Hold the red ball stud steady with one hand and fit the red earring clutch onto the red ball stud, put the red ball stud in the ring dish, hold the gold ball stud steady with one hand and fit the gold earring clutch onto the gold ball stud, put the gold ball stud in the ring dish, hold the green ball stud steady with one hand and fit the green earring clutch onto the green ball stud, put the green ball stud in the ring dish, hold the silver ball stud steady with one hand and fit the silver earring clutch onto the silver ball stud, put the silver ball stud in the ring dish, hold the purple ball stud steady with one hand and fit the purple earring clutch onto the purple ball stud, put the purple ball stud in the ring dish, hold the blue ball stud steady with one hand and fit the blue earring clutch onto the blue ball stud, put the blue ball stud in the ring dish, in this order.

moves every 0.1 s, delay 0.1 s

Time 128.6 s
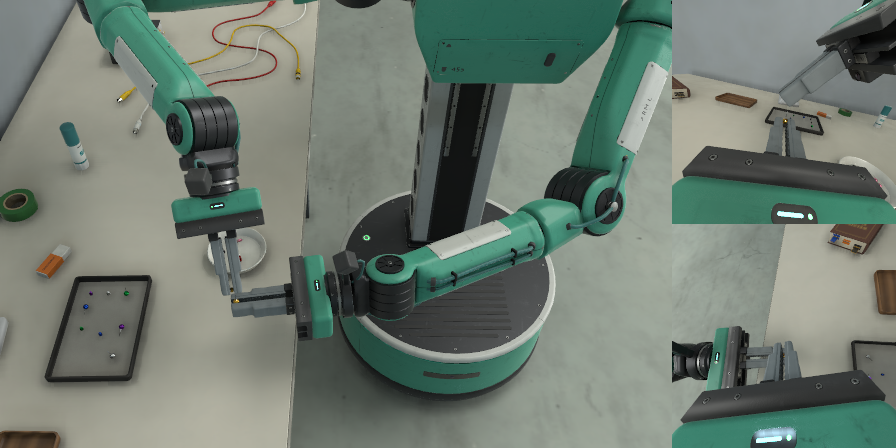C548 R465673375514575435403498476004e409627489 L464684377401500485485500599006e599687432

R502502501
R501501501
hold
hold
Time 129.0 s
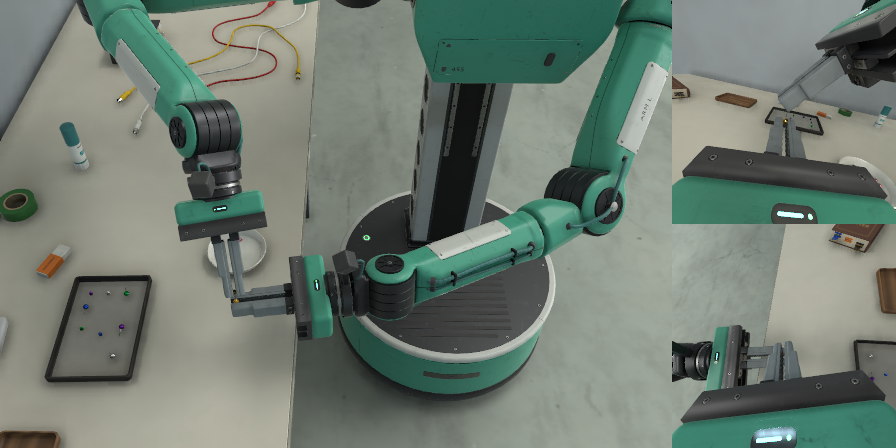C548 R465674375515575436403498476004e409628489 L464684377401500485485500599006e599687432

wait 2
R501499501
R501500501
R501501501
R501502501
R501502501
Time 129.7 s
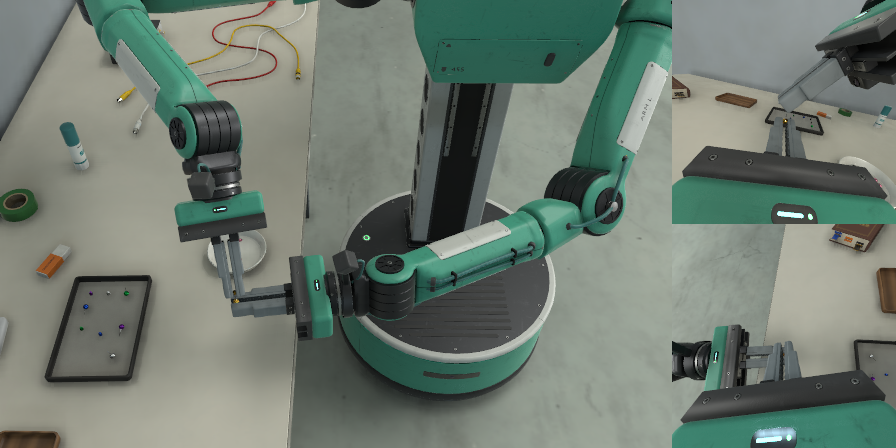C548 R465675375515575436403498476004e409628489 L464684377401500485485500599006e599687432

R501502501
R501502501
R501502501
hold
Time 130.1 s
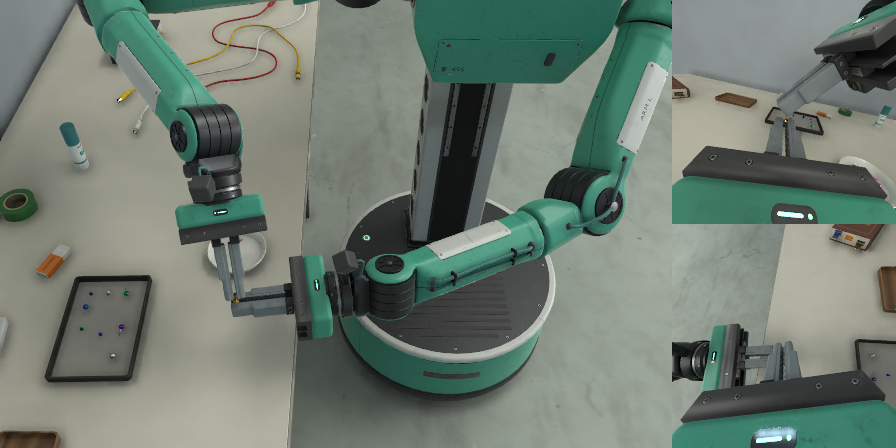C548 R465676375515575435403498476004e409628489 L464684377401500485485500599006e599687432

hold
hold
R501501501
hold
R501501501
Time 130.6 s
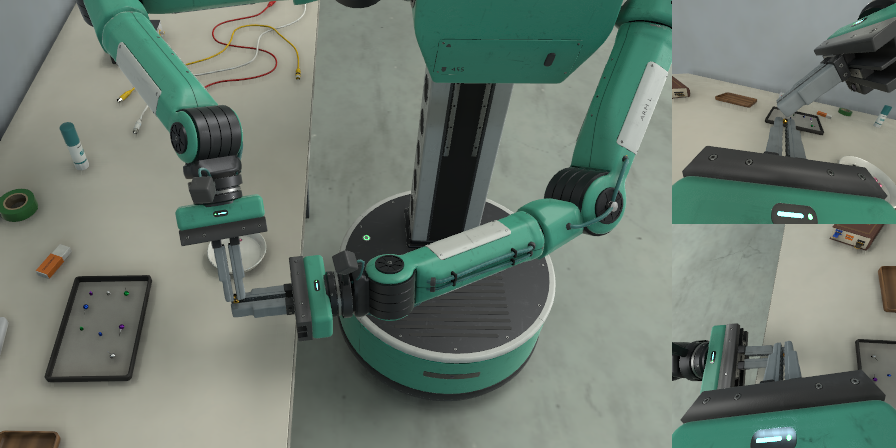C548 R465676375515575435403498476004e409628489 L464684377401500485485500599006e599687432

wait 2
R501502501
hold
R501502501
R501502501
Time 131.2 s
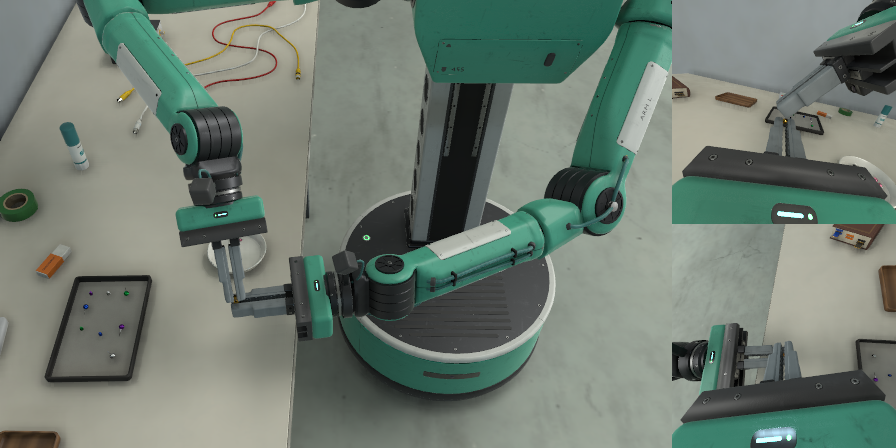C548 R465677375515575435403498476004e409628489 L464684377401500485485500599006e599687432

hold
hold
hold
R501500501
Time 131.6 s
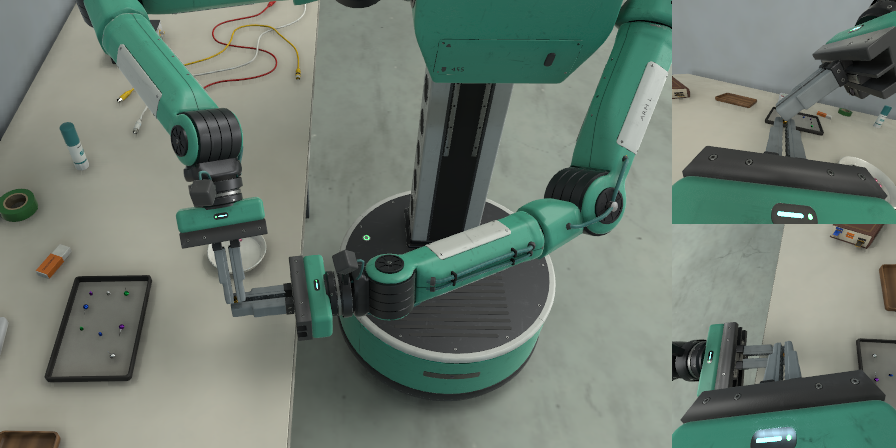C548 R465678375515575435403498476004e409628489 L464684377401500485485500599006e599687432

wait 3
R501498501
hold
hold
R501498501
hold
hold
L501499501500500500514
L501499501500500500512
hold
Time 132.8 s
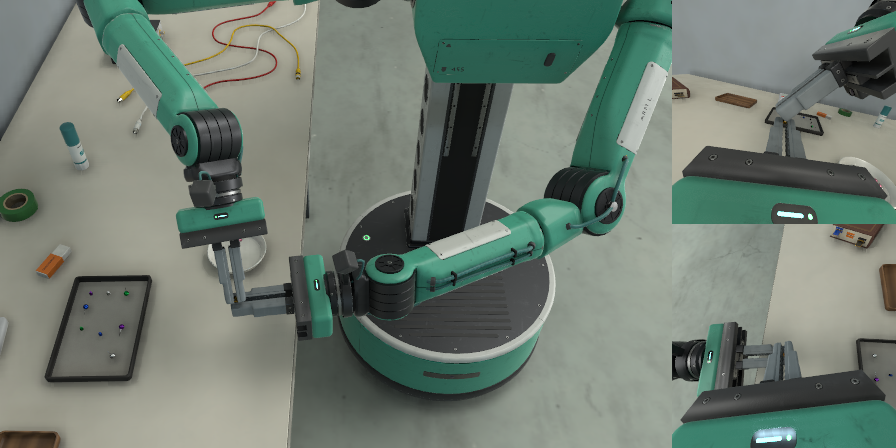C548 R465677375515575436403498476004e409628489 L464684377401500485485500599006e599687432

hold
R499496501
R493493500
R489492504
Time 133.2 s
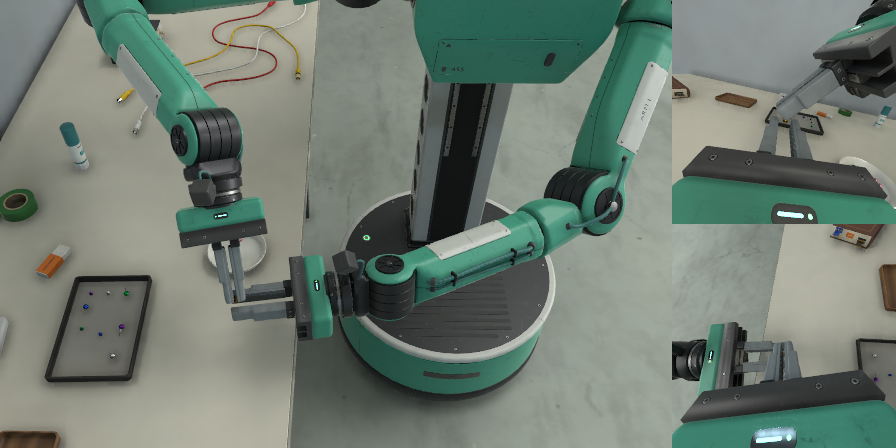C548 R465677375515575435403498476004e409628489 L464684377401500485485500599018e599687432

R487495513499500499500
R489502528497500499500
R493511543494499498500
R497517551491499497500e502476551
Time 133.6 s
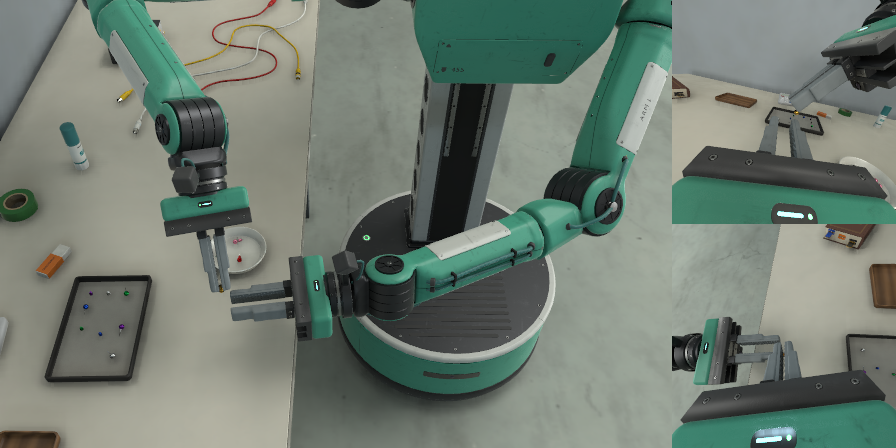C548 R459676381515574434403499476004e408624497 L464684377401500485485500599018e599687432

R499520553490499496500e505477552
R500524549491499496500e507486543
R501530543492499497500e506498535
R502530532494499498500e505514525
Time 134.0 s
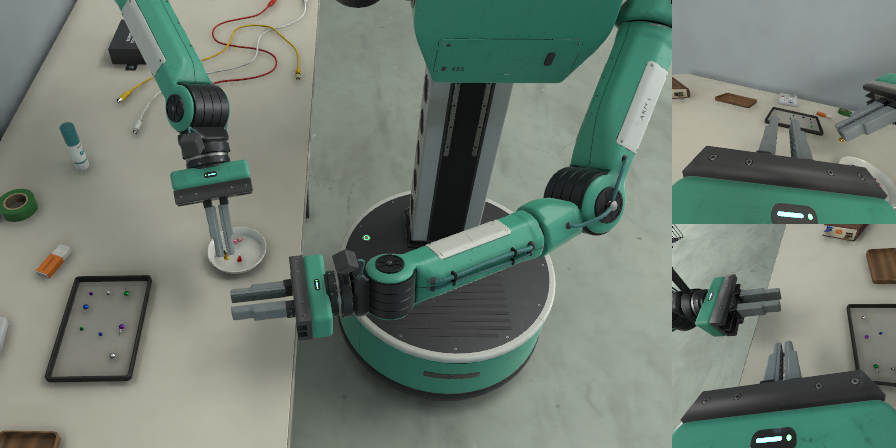C548 R458687404519562424403500475004e410615522 L464684377401500485485500599018e599687432

R502527518e502521512
R501521507500499500500e500518501
R501511502e499507497
hold
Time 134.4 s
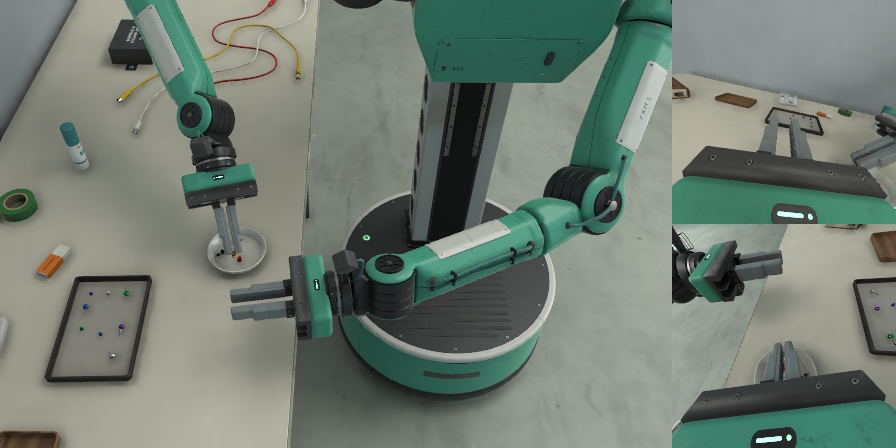C548 R458697410521559422403501474004e411622526 L464684377401500485485500599018e599687432

R501499501500500501500
R501499501
hold
hold
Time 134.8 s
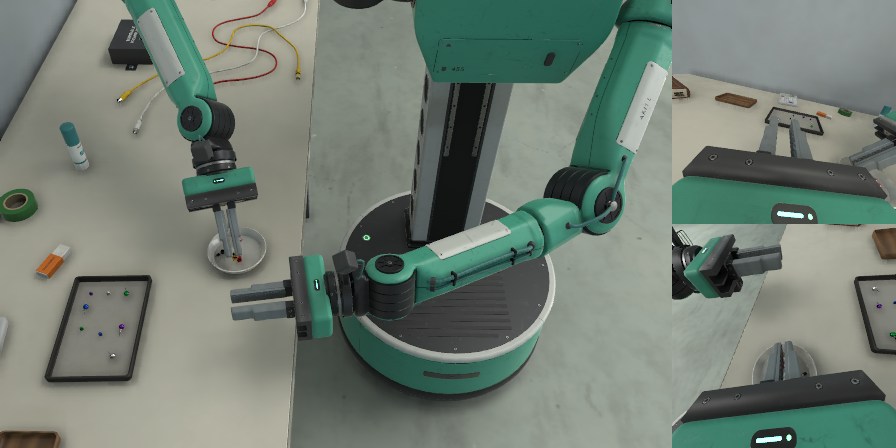C548 R458697410521559422403500474004e411622526 L464684377401500485485500599018e599687432

hold
R500502499
R500505498
R500506499e499509498 Le498499500
R500506500e500509501
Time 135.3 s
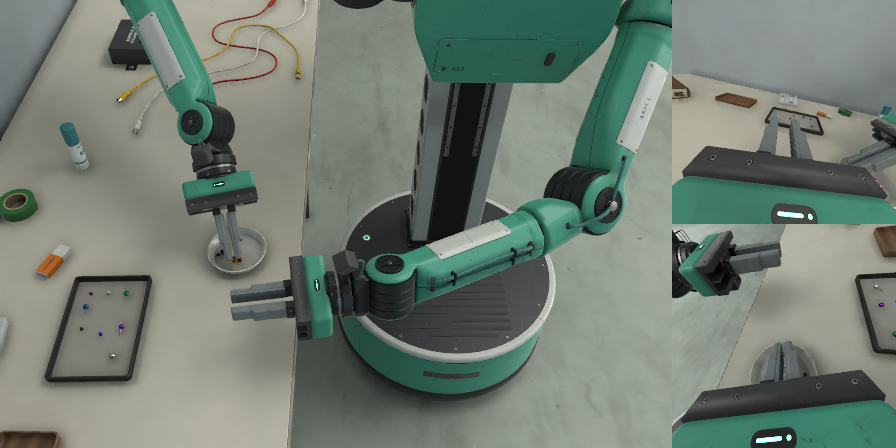C548 R458699409521559422403500474004e411622525 L464684377401500485485500599018e599687432

R500504501e500507502
R501502501
R501501501
R501500501
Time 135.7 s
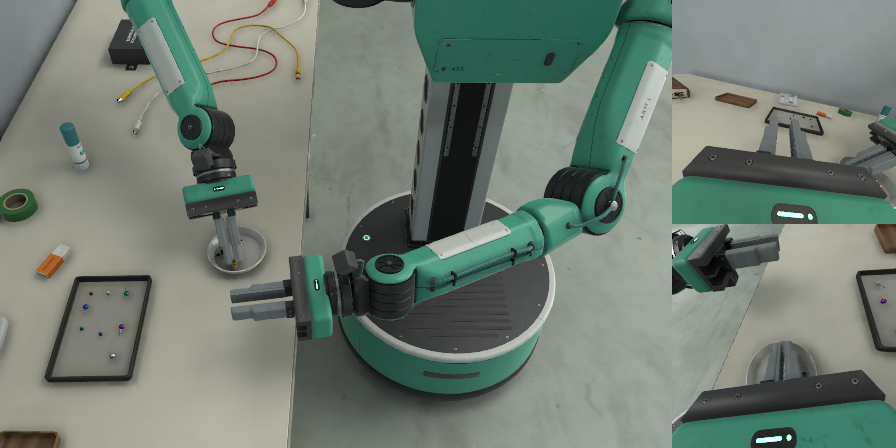C548 R458701409521559422403500474004e411626526 L464684377401500485485500599018e599687432

hold
hold
R501499501500500500514
R501499501500500500511
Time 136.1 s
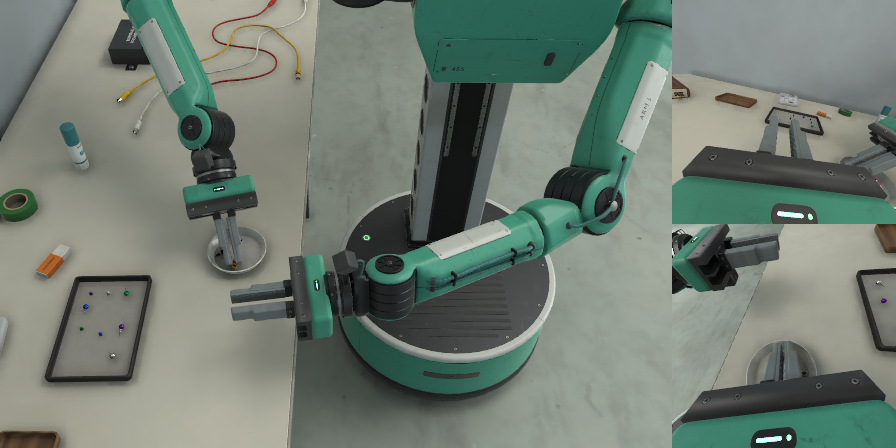C548 R458701409521559422403500474004e411626526 L464684377401500485485500599018e599687432

hold
hold
R501498501
R500493502
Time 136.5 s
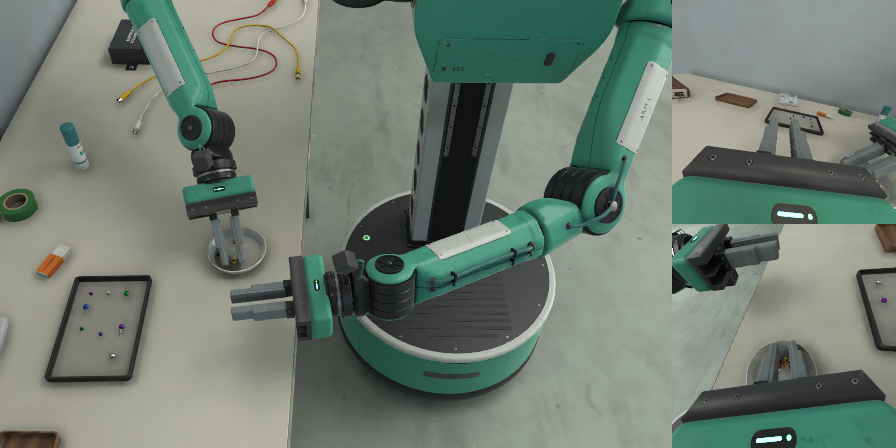C548 R458701409521559422403501474015e411626526 L464684377401500485485500599018e599687432

R499488503 L502498501499500500500
R494482501500500500497e501492507 L502498501492500499500
R486479496e501488505 L501499500484500498500e499497498
R474482490501501501500e500482496 L501499500477500497500
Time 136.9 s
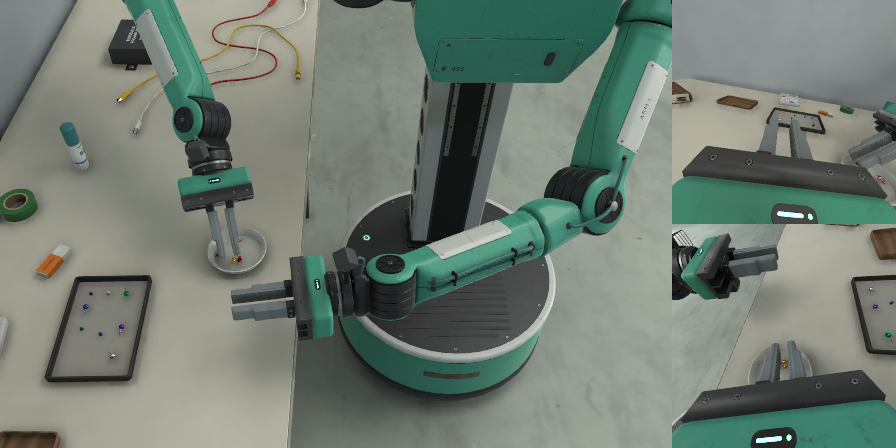C548 R455695409521559422403501474012e412622529 L464684377401500485485511598018e599687432

R464489486503501501500e498478489 L502498499473500496500
R459493483504501501500e497479483 L501498499470500496500e498499500
R456497482505501502500e497485480 L501498500470500496500
R456500482505501502500 L501498500476500496500
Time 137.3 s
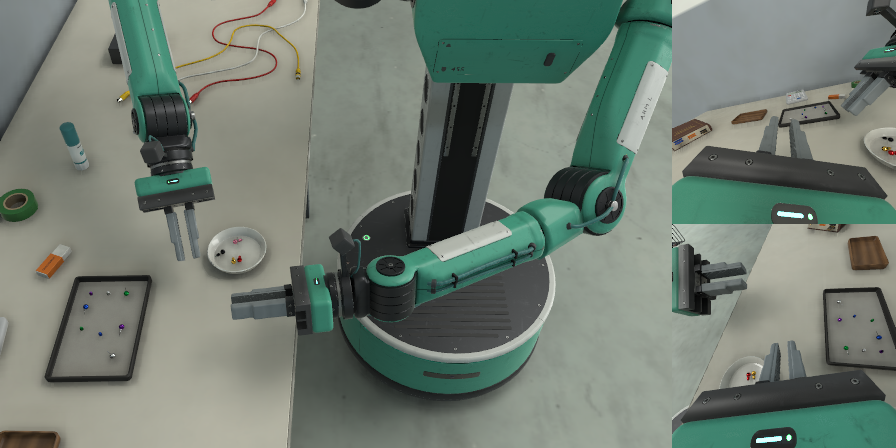C548 R438692402519564426403500475012e411613523 L464684376401500485487551585018e599687432

R457502482505501502500 L501498500483500497500
R459507484504501502500 L501498501491500499500
R463514486503501501500
R476519492502501501500
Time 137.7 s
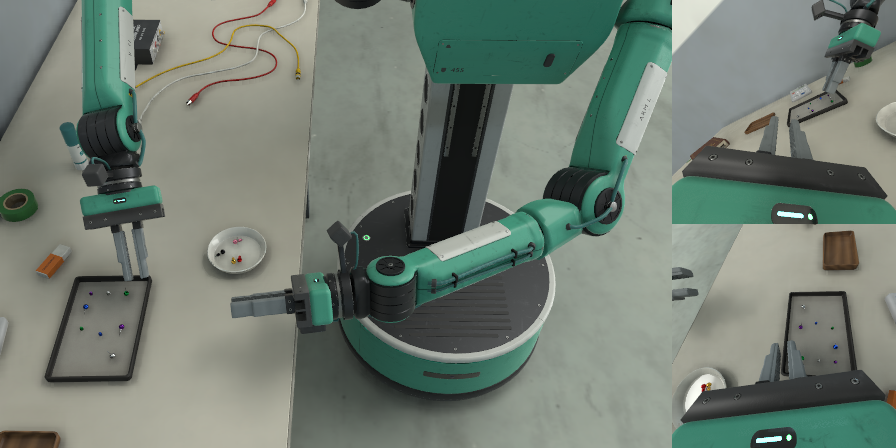C548 R422694395518568429403500476012e410615518 L464684376401500485488565575018e599687432

R492518497 L501498501
R500511501
hold
hold
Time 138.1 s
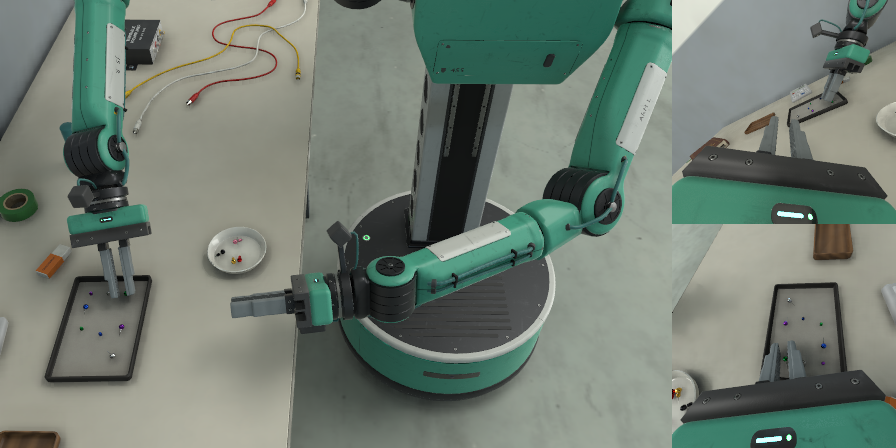C548 R418701394517569430403500476012e409618513 L464683376401500485488564576018e599687432

hold
hold
R501500502500502500500
R501501504500507500500
R501501505500511500500
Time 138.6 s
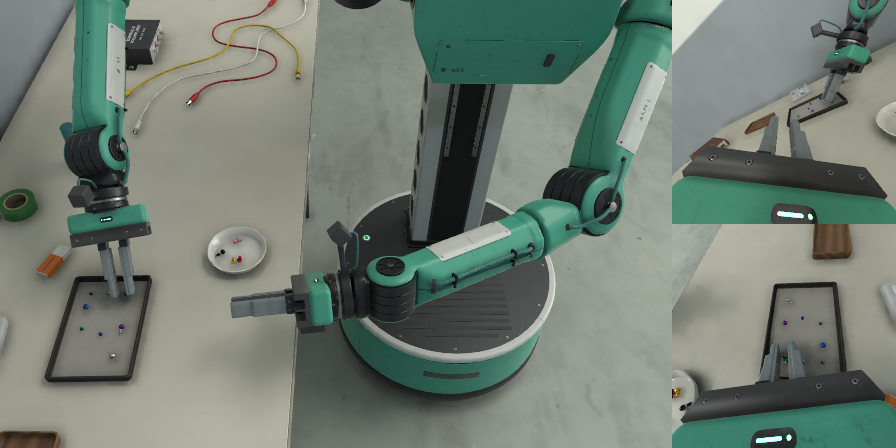C548 R417701394515570430402500479012e409617514 L464683376401500485488564576018e599687432

R502500505500510499500
R502501502
R502502501
R502503501
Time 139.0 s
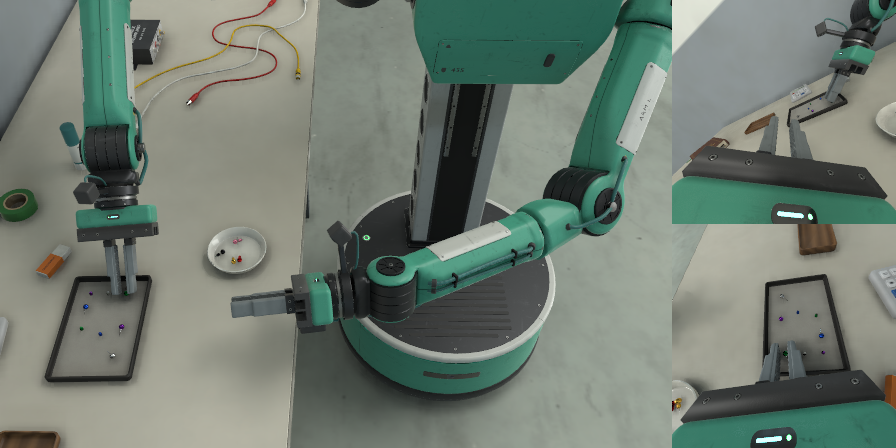C548 R417702395508569428401500490012e409616514 L464683376401500485488564576018e599687432

R502502501
R501501501
R501501501
R501502501
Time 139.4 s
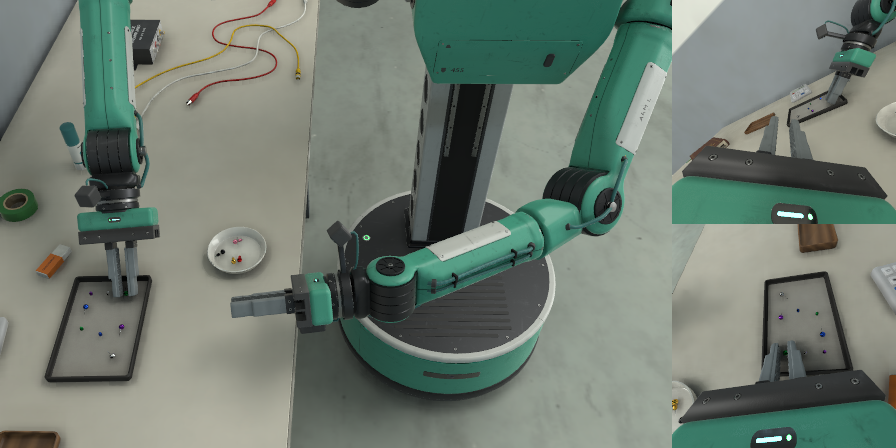C548 R417703395508569428401501490012e409616513 L464683376401500485488564576018e599687432

R502499501
hold
hold
hold
hold
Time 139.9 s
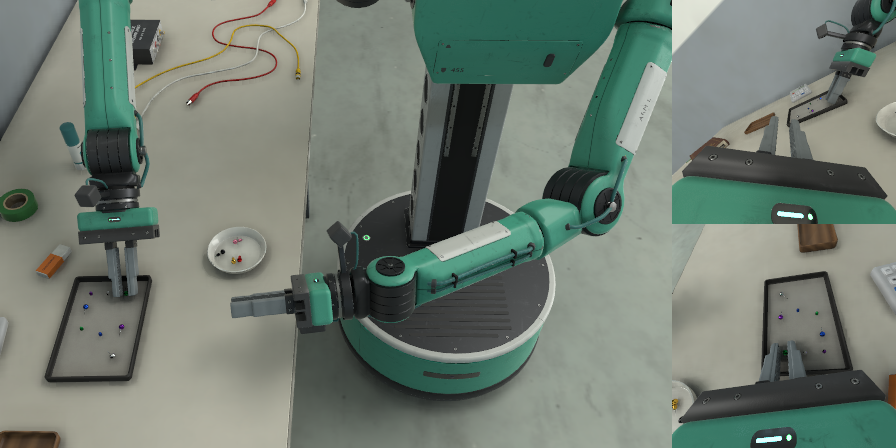C548 R417703395508569428401501490012e409616513 L464683376401500485488564576018e599687432

hold
R501498500
hold
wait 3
R502499501500500500488
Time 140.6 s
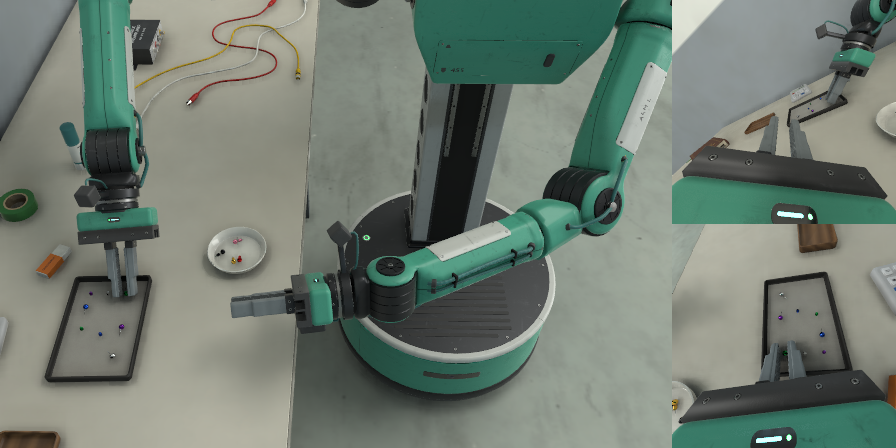C548 R417703395508570429401501490012e409616513 L464683376401500485488564576018e599687432

R502499501502500500500
R501499500512503501500
R500498499524505502500
R500498499531507502500
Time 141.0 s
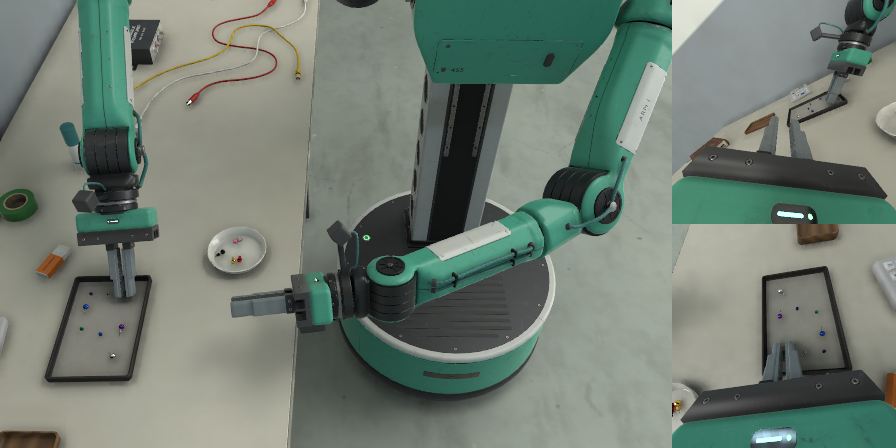C548 R417703395506578437400501492006e409617512 L464683376401500485488564576018e599687432

R501500500532507501500
R501502500532507501500
R500503501530506501500
R501501501519504501500
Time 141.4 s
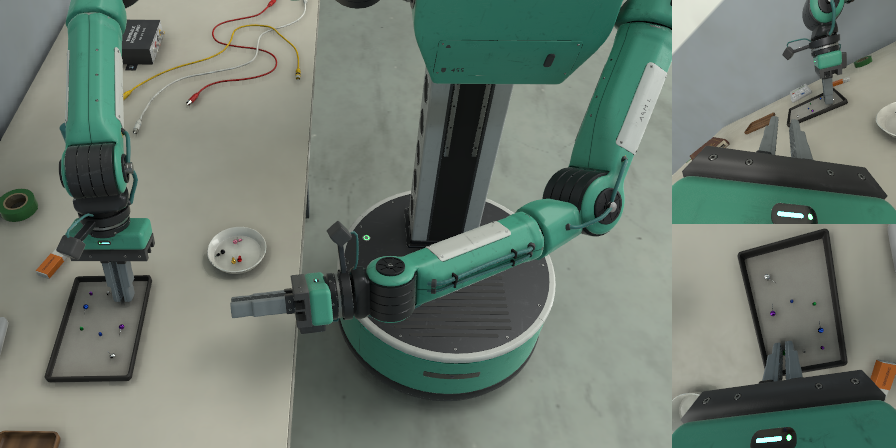C548 R417704395500598478400501503006e408625498 L464683376401500485488564576018e599687432

hold
R501498502501500501500
hold
L501499501
